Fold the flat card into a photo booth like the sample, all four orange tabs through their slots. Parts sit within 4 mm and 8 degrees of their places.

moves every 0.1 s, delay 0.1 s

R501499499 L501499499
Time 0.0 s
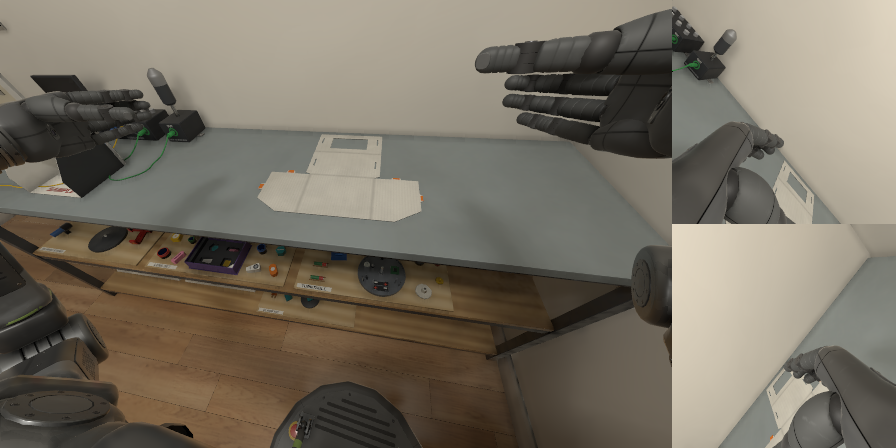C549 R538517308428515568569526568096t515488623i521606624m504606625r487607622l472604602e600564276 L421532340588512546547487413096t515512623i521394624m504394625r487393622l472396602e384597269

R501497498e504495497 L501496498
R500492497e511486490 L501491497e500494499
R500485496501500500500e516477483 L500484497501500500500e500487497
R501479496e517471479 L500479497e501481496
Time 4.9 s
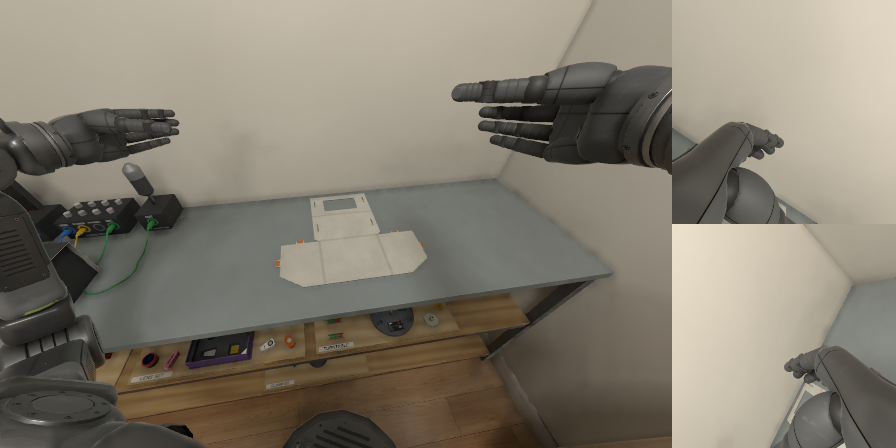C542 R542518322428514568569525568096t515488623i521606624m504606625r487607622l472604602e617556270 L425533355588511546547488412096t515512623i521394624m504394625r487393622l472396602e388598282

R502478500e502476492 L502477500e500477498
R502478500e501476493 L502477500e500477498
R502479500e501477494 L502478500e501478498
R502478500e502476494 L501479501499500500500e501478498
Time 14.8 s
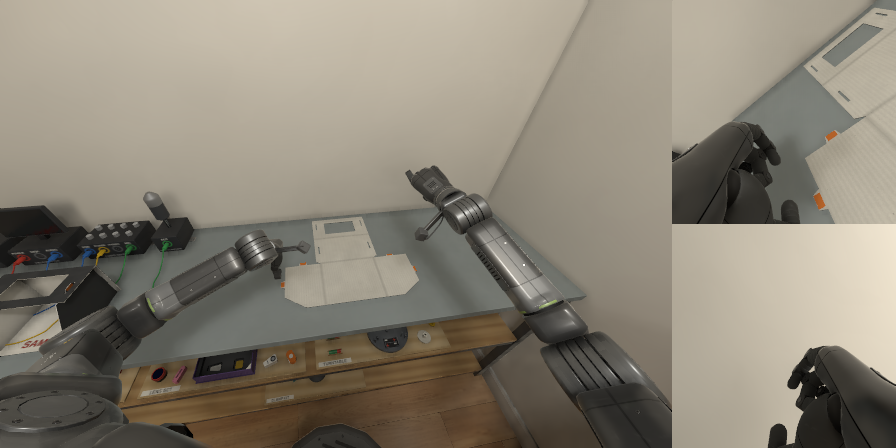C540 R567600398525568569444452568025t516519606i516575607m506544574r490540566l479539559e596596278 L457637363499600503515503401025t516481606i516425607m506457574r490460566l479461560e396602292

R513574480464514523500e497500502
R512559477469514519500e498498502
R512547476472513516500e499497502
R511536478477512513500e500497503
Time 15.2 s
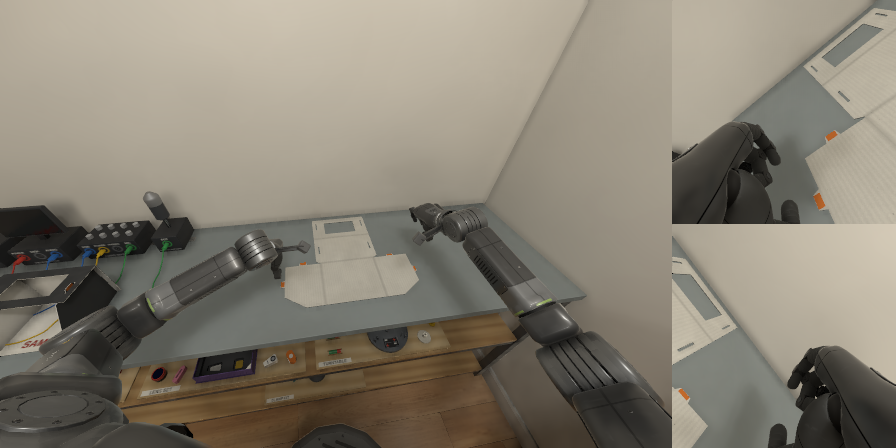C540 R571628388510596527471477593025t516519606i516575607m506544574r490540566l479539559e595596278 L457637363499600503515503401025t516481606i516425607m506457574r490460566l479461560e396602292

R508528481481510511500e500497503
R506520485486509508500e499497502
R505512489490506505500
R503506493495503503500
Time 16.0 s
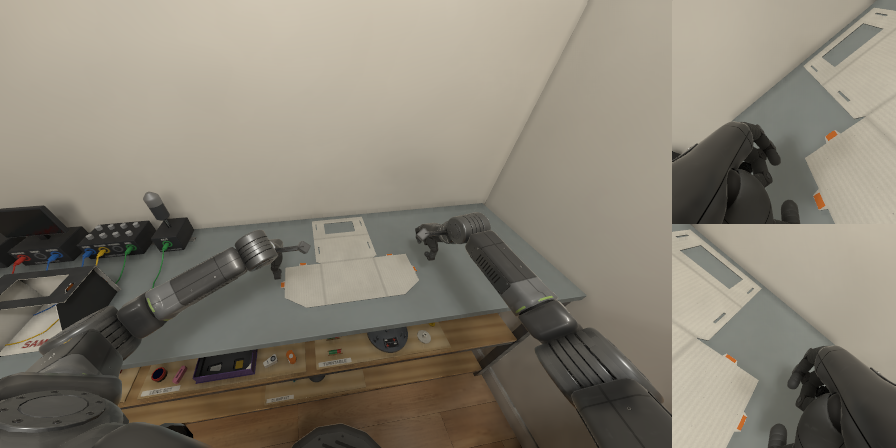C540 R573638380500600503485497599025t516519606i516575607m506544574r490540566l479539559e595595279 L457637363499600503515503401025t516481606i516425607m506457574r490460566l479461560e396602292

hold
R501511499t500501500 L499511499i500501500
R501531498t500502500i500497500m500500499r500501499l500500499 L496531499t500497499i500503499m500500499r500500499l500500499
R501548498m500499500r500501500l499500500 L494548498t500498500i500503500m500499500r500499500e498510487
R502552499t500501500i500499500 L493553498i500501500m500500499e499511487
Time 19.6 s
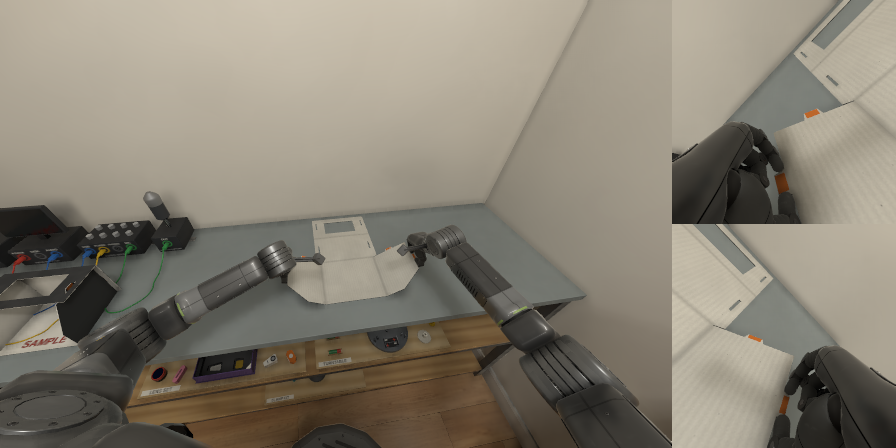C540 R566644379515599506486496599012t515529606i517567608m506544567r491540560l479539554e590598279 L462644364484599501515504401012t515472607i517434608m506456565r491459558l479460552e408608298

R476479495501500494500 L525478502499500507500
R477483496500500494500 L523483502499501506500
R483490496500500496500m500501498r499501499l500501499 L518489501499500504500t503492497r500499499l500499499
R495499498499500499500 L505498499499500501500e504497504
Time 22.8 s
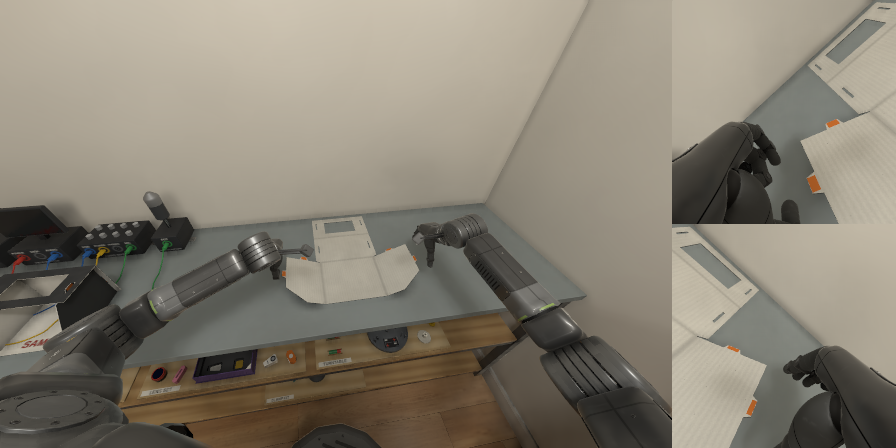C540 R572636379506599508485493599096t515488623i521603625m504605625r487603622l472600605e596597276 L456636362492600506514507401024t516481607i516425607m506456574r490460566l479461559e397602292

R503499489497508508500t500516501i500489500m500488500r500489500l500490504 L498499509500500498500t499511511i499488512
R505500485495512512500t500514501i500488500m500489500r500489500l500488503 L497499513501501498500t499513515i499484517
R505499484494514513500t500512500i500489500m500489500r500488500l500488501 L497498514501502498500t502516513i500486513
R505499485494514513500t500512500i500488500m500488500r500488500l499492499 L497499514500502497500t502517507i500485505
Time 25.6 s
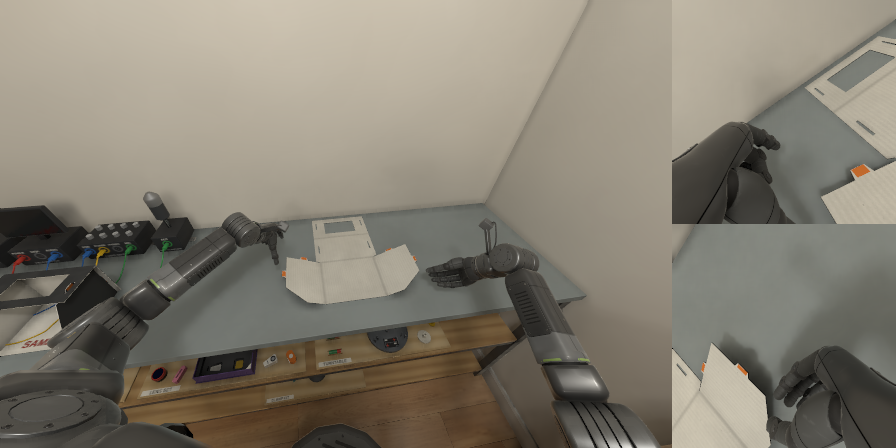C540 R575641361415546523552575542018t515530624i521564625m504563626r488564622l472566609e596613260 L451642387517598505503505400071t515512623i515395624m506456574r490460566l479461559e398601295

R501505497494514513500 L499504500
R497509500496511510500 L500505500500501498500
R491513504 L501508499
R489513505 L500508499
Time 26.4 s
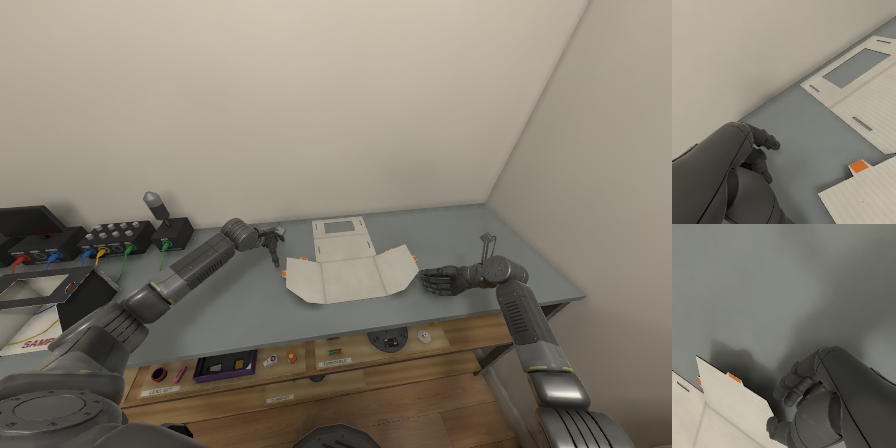C540 R572647362413535535546584528018t515530624i521564625m504563626r488564622l472566609e592616259 L451646387521598504500504400071t515512623i515395624m506456574r490460566l479461559e398602294

hold
hold
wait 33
R491503503
R482508507t500503500i500497500m500496500r500497500l500497500
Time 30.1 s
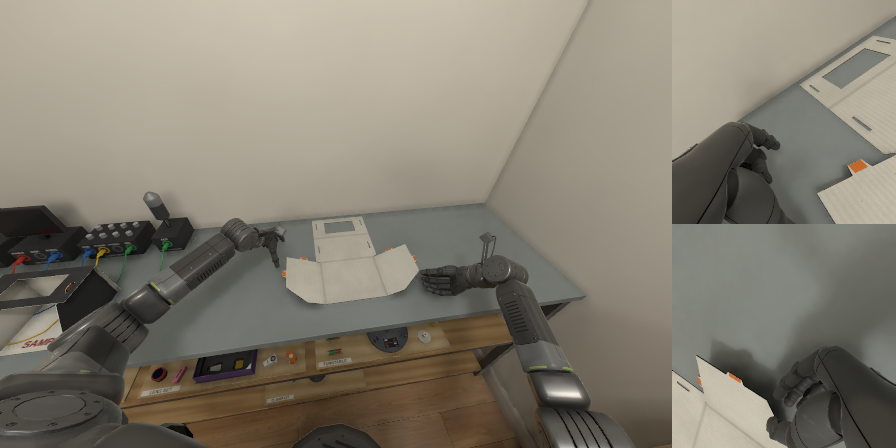C540 R572647362413535535546584528018t515530624i521564625m504563626r488564622l472566609e591616260 L451646387521598504500504400071t515512623i515395624m506456574r490460566l479461559e398602294

R479510508t500505500i500495500m500494500r500495500l500495500
R485508506t500505500i500495500m500494500r500494500l500495500
R491504503t500505500i500494500m500494500r500494500l501495500
Rt500505500i500494500m500494500r500494500l501495500
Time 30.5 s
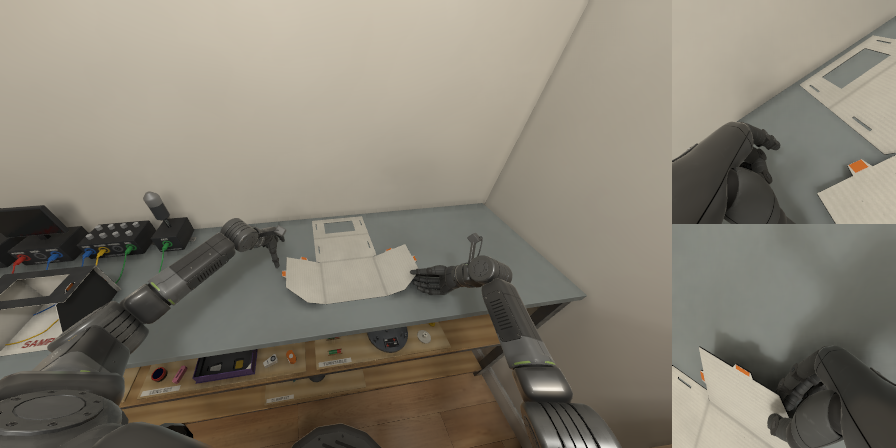C540 R565651366413535535546584528008t515535624i521559626m504558626r488559622l472561609e587617262 L451646387521598504500504400071t515512623i515395624m506456574r490460566l479461559e398602294

Rt500505500i500494500m500494500r500494500l500495500
Rt500505500i500494500r500495500l500495500
Rt500503499i500497499m500499499r500494500l500493500
Rt501509496i500494497m500498498r500495500l500493500
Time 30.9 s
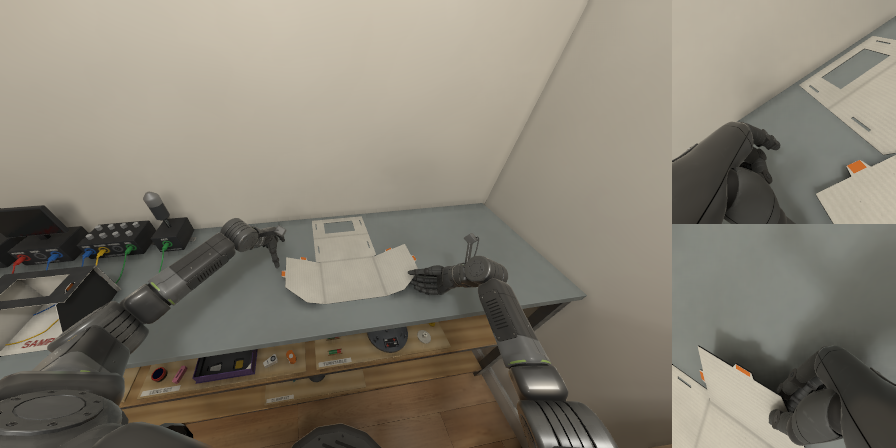C540 R564651366413535535546584528000t515538625i521554627m504552626r487552622l472555609e587617262 L451646387521598504500504400071t515512623i515395624m506456574r490460566l479461559e398602294

Rt501515494i499491496m500497498
R500496498500500497500t501517493i499490496m500496498
R497492498500501491500
R495488498501501487500i500489496r500499499e505498499
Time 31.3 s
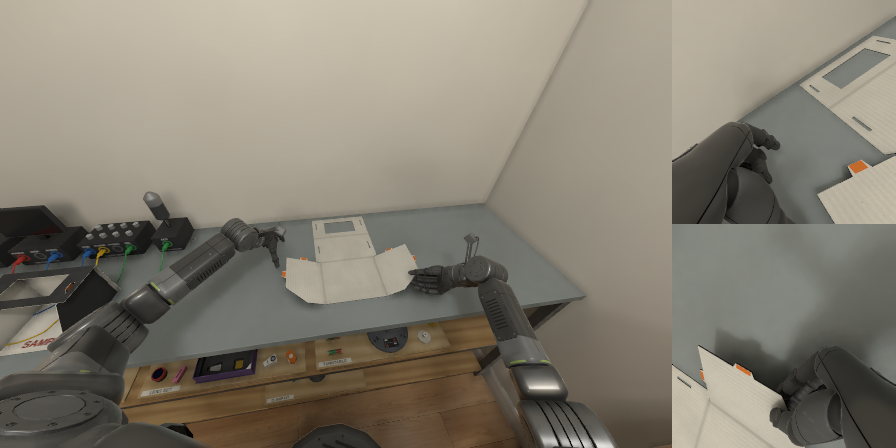C540 R564650366414538535548583528000t516541624i521554626m504551625r487548622l472549609e587617262 L451646387521598504500504400071t515512623i515395624m506456574r490460566l479461559e398602294

R493487498501501485500
R494487498501501484500
R493488498501501484500
R493489498501501484500
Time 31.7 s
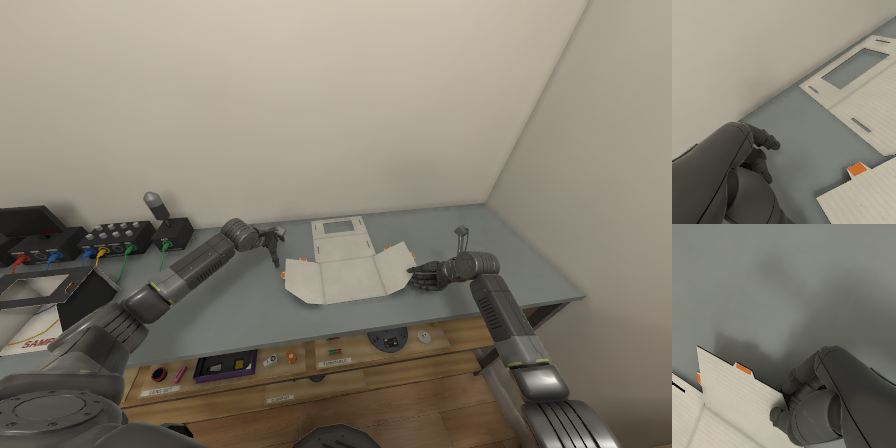C540 R562647365425555537565571528000t516541624i522554626m504551625r487547621l472549609e588616262 L451646387521598504500504400071t515512623i515395624m506456574r490460566l479461559e398602294

R492489498501501485500
R492489498501501485500
R492490497501501485500
R491490497501501484500t500514495i498488495
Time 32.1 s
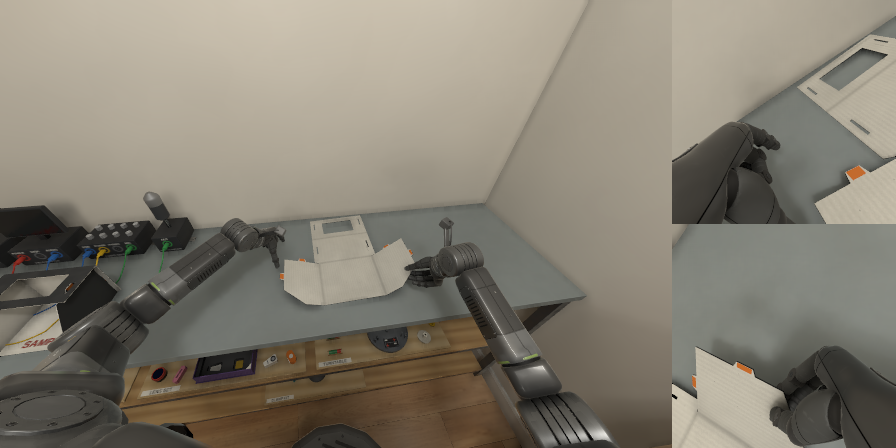C540 R559643365439569538579555527000t516541624i522554626m504551625r487547621l472549609e587615265 L451646387521598504500504400071t515512623i515395624m506456574r490460566l479461559e398602294

R490490498501501484500
R490491498501502485500
R490492497501502485500
R489493497501501485500
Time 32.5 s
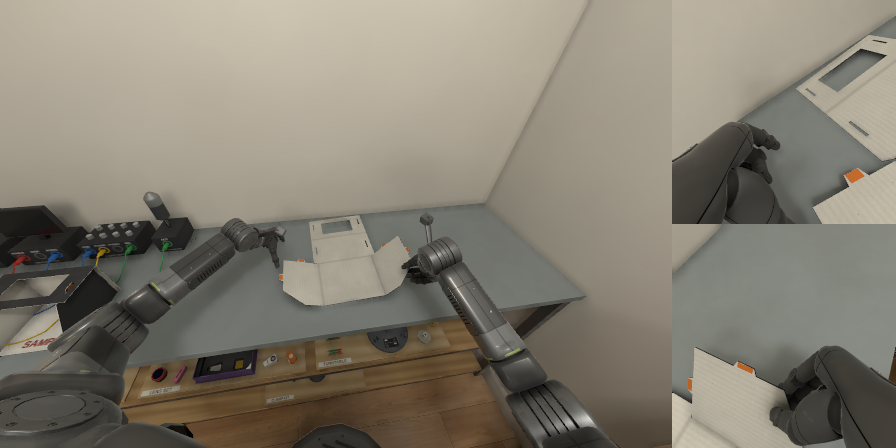C540 R556640364455580540589537526000t516541624i521554626m504551625r487547621l472549609e584614268 L451646387521598504500504400071t515512623i515395624m506456574r490460566l479461559e398602294

R489493498501501484500e491495511
R488494497502501484500e490495512
R487495497502501483500e489495511
R485495497503500482500t499514495m500496498r501498499
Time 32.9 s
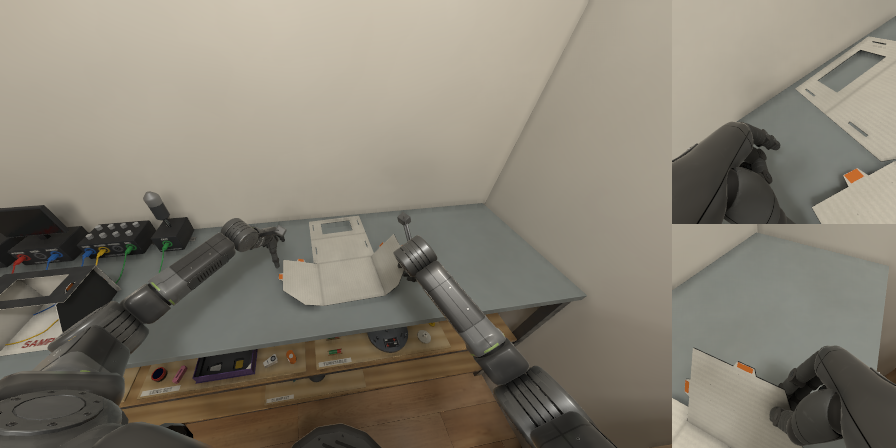C540 R552638364474587543595516525000t516541624i521554626m504551625r487547621l472549609e580612272 L451646387521598504500504400071t515512623i515395624m506456574r490460566l479461559e398602294

R484496497503500482500
R484496496503500482500
R482497496502500482500
R481498496502500482500
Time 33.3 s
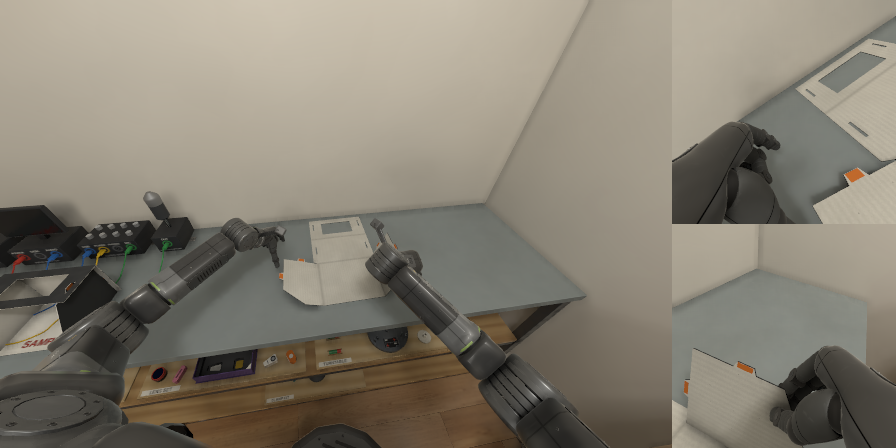C540 R547637363497589546596491525000t516541624i521554626m503551625r488547621l472549609e574611276 L451646387521598504500504400071t515512623i515395624m506456574r490460566l479461559e398602294

R481500496503500482500
R484501497502500486500
R491501498
R498502499500500498500
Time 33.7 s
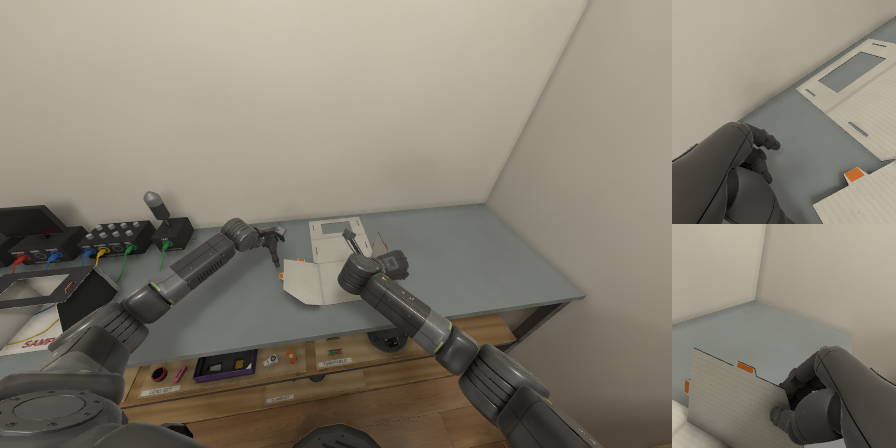C540 R541636362515586549592469525000t516541624i521554626m503551625r488547621l472549609e567610279 L451646387521598504500504400071t515512623i515395624m506456574r490460566l479461559e399602294

hold
R502502499
hold
hold
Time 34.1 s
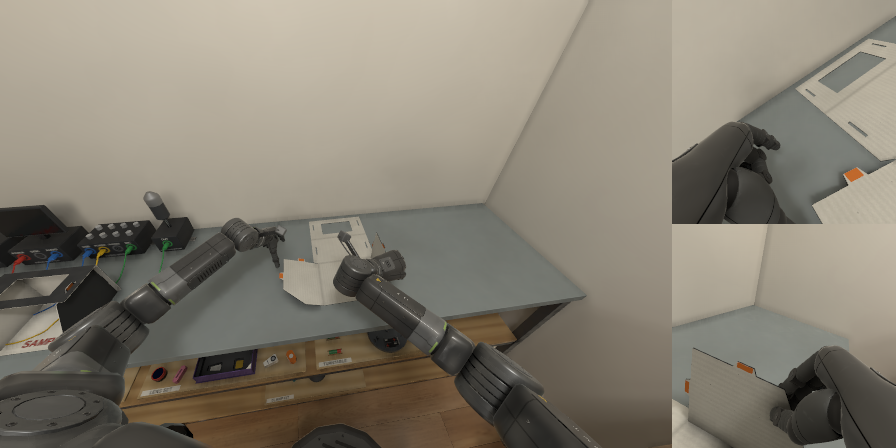C540 R540636362516586549592468525000t516541624i521554626m504551625r488548621l472549609e567610279 L451646387521598504500504400071t515512623i515395624m506456574r490460566l479461559e399602294

hold
hold
hold
hold
hold
hold
hold
hold
hold
hold
Rt498513495i499487495m501495498
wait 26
Rt498512495i499487494m501495497
hold
R501502499 L501502498
R499503499500500499500 L500511496500499500500
R498503499500500497500e496497503 L501517494500498500500
R497504498500500496500e497495505 L506513496
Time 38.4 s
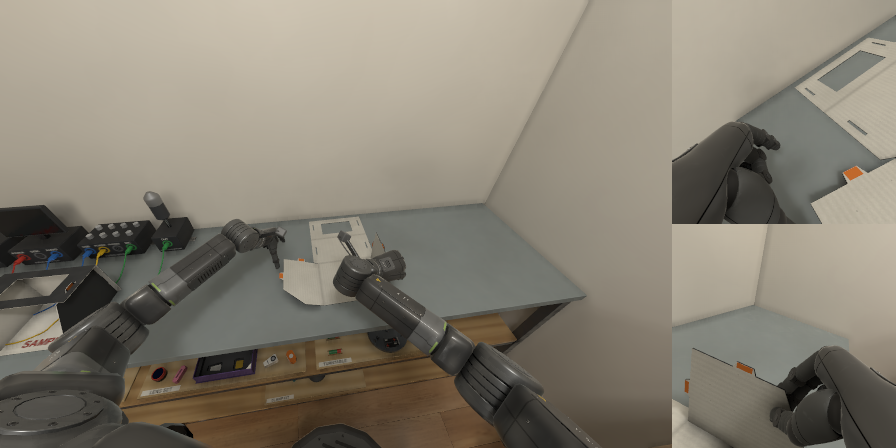C540 R540636362517585549591467524000t516541624i522554625m505551625r488547621l472549609e566610279 L451649386521598504501504400071t515512623i515395624m506456574r490460566l479461559e399603293

R497504499500500497500e498495505 L512500499500499500500
R499504499 L518483503498496498500
R501504499 L523470504497494495500e510496514
R502504499499500500500 L528465505497493489500
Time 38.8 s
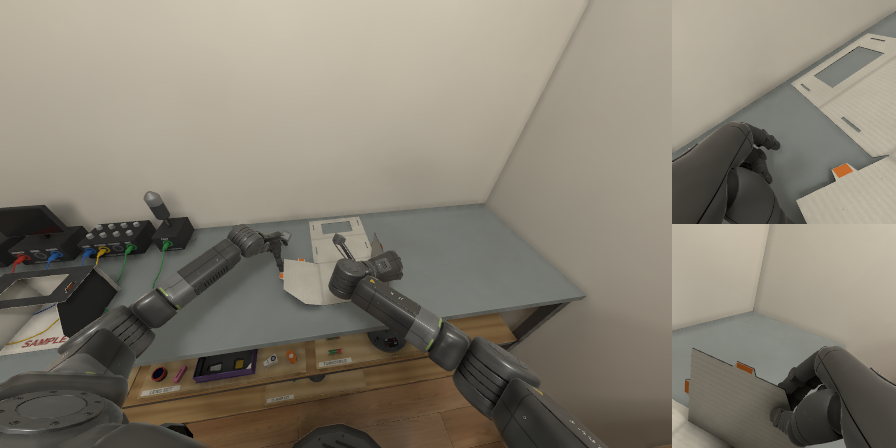C540 R539636362521584550590463524000t516541624i522554625m505551625r488547621l472549609e566608281 L456647387523597504506503400071t515512623i515395624m506456574r490460566l479461559e403604296

L532470505499493485500
R501504499 L538480504500494482500
L544489505502495482500
L548500506503497481500
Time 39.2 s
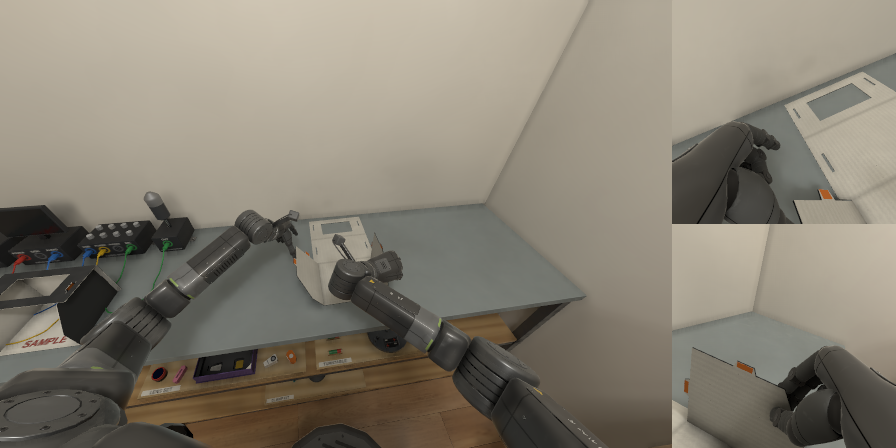C540 R539636362521584550590463524000t516541624i522554625m505551625r488547621l472549609e566608281 L470637389542591505514499401072t514512623i515395624m506456574r490460566l479461559e409607299

L549507507504499481500t501500500
L546516506504500481500
L539522505505500484500
L532526503506500489500t501500500
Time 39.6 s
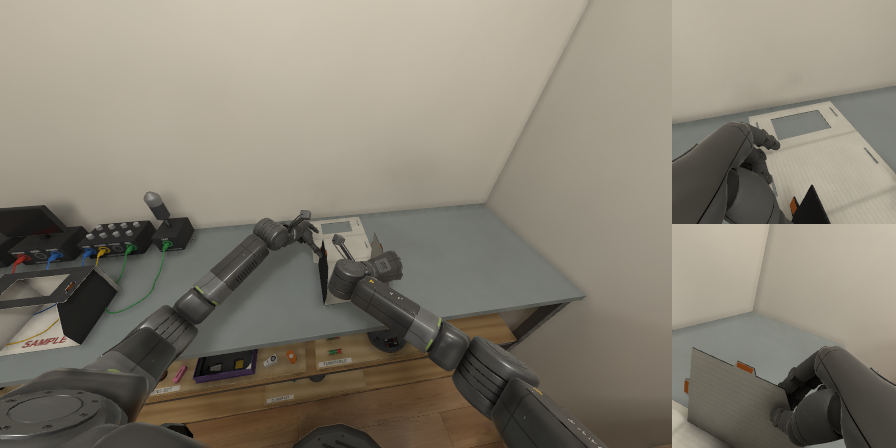C540 R539636362521584550590463524000t516541624i522554625m505551625r488547621l472549609e566608281 L489640392563577510515500401072t515512623i515395624m506456574r490460566l479461559e420615297

L525525503506499494500
L518526501506499498500
L510518500
L497496499500500500500t499499500
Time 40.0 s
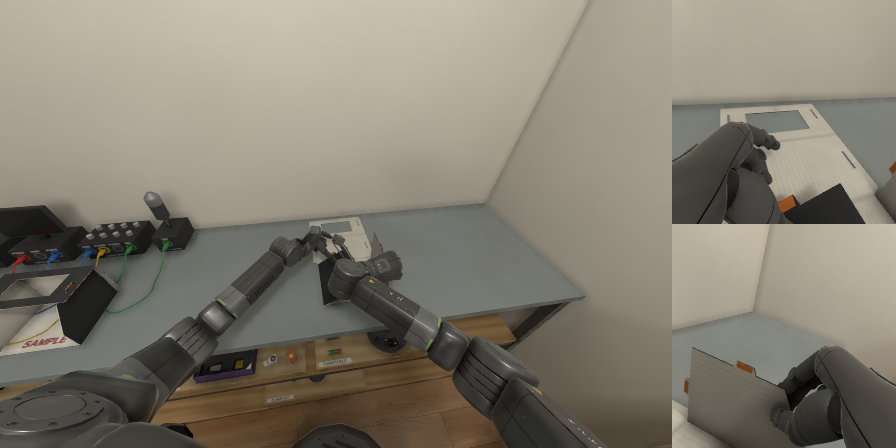C540 R539636362521584550590463524000t516541624i522554625m505551625r488547621l472549609e565608281 L499651393569570515516506401072t517513623i515395624m506456574r490460566l479461559e427620295

L483475499495500499500
L467467502493500497500
L459475504492500495500t499500500e465479506
R501502499 L458489506494500494500
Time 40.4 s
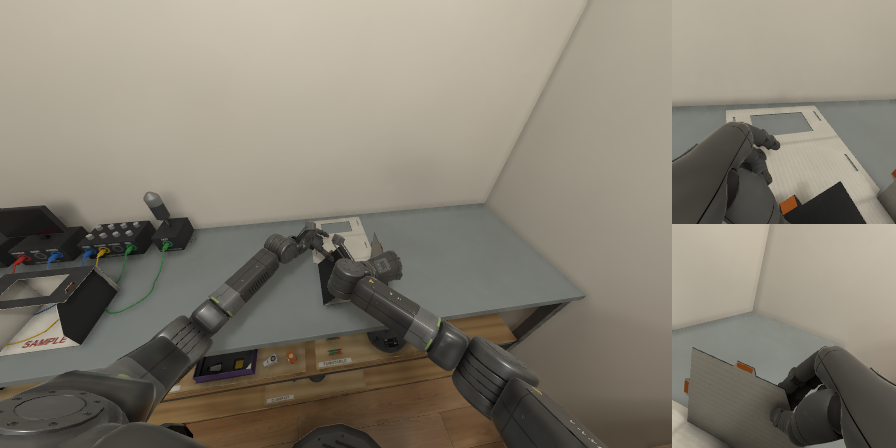C540 R539636362521584550590463524000t516541624i522554625m505551625r488547621l472549609e565608281 L490643393571569511516499401071t516512623i515395624m506456574r490460566l479461559e418615296

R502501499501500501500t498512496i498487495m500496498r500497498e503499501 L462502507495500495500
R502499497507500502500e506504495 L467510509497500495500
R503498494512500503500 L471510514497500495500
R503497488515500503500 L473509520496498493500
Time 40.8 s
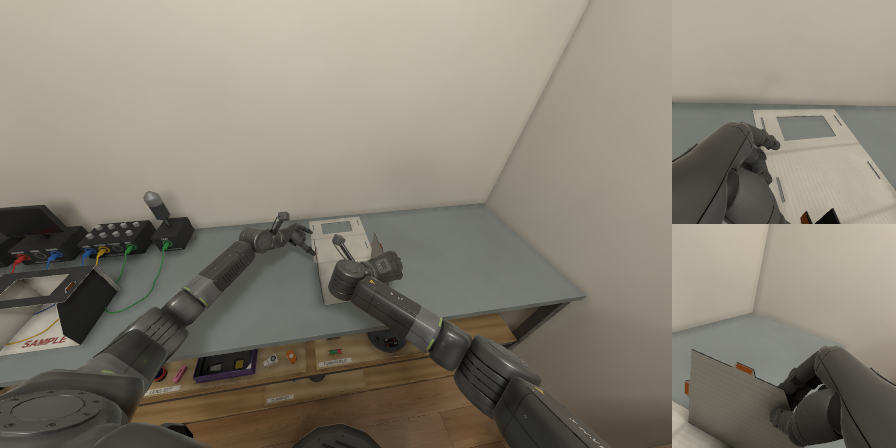C540 R539635362520581555590463522000t515540624i520554626m505550625r487547620l472549609e568610279 L476644396576564507516492402071t515512623i515395624m506456574r490460566l479461559e412610297

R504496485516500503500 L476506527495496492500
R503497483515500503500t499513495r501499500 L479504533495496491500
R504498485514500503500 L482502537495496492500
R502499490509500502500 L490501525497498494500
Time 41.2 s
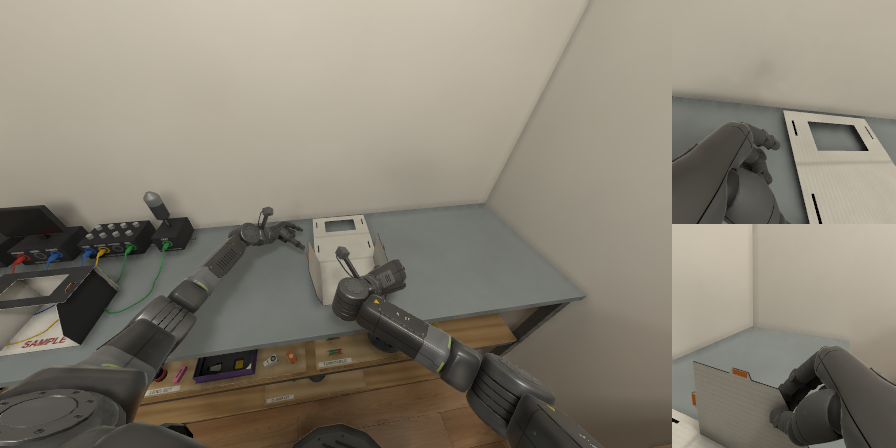C540 R540634357517569570592463514000t515539624i520553626m505550624r488546620l472549609e572614273 L466646408583556506518483403071t515512623i515395624m506456574r490460566l479461559e421606306

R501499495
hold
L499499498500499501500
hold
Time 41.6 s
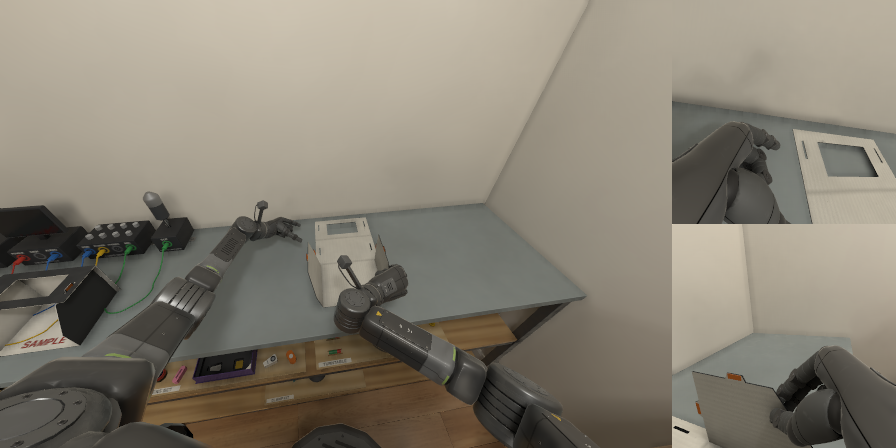C540 R540634355516565574592463512000t515540624i520553626m505550624r488546621l472549609e573615272 L464647413585552506519480404071t515512623i515395624m506456574r490460566l479461559e423604309

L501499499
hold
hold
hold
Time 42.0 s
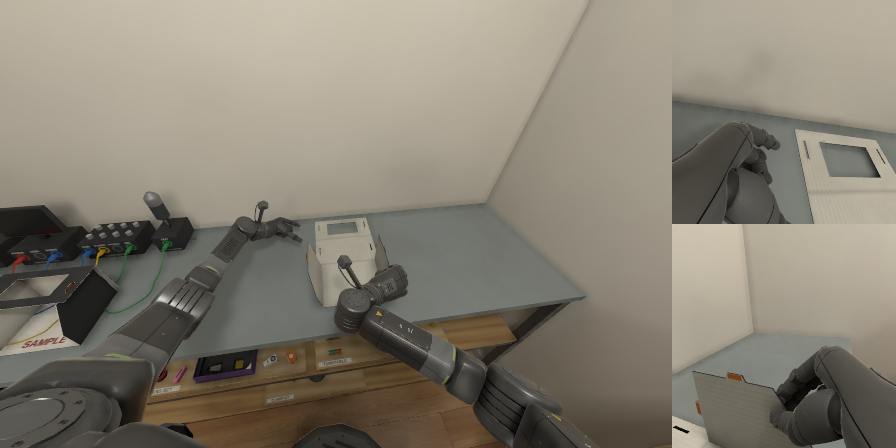C540 R540634355516565574592463512000t515540624i520553626m505550624r488546621l472549609e573615272 L464647413585553506519480404071t515512623i515395624m506456574r490460566l479461559e423604309

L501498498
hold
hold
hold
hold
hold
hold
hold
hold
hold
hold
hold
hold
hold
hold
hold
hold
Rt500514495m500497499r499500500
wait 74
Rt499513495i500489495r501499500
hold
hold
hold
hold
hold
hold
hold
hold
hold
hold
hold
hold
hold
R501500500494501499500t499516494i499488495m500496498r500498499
